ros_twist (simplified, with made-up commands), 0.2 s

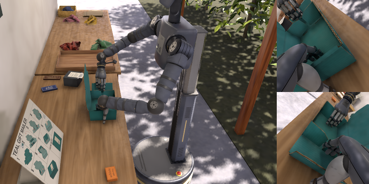R 465 -198 55, 6 13 -99, 5 99 13, 80, tips 15 -1 125, 21 102 126, 4 87 125, -12 91 122, -28 91 109. L 483 119 16, 8 -2 -100, 5 100 -2, 90, tips 15 6 125, 21 -100 125, 4 -99 125, -12 -99 121, -28 -98 106. Base. Camera 565 1479 1062, -18 -83 -53, -98 19 5

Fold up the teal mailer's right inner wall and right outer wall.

right_twist: {linear: {x: -0.001, y: 0.004, z: -0.009}, angular: {x: -0.14, y: 0.00, z: 0.01}}
right_gripper: {position: 0.078}
right_thumb: {thumb_x: 0.000, thumb_y: 0.000, thumb_z: 0.000}
right_index: {index_x: 0.000, index_y: 0.000, index_z: 0.000}
right_middle: {middle_x: 0.000, middle_y: -0.016, middle_z: 0.000}
right_ring: {ring_x: 0.000, ring_y: -0.018, ring_z: 0.000}
right_little: {little_x: 0.001, little_y: -0.022, little_z: 0.001}
left_twist: {linear: {x: 0.000, y: 0.000, z: 0.000}, angular: {x: 0.00, y: 0.00, z: 0.00}}
left_gripper: {position: 0.094}
left_thumb: {thumb_x: 0.000, thumb_y: 0.000, thumb_z: 0.000}
left_index: {index_x: 0.000, index_y: 0.000, index_z: 0.000}
left_middle: {middle_x: 0.000, middle_y: 0.000, middle_z: 0.000}
left_ring: {ring_x: 0.000, ring_y: 0.000, ring_z: 0.000}
left_little: {little_x: 0.000, little_y: 0.000, little_z: 0.000}
cmd_vel: {linear: {x: 0.000, y: 0.000}, angular: {z: 0.00}}
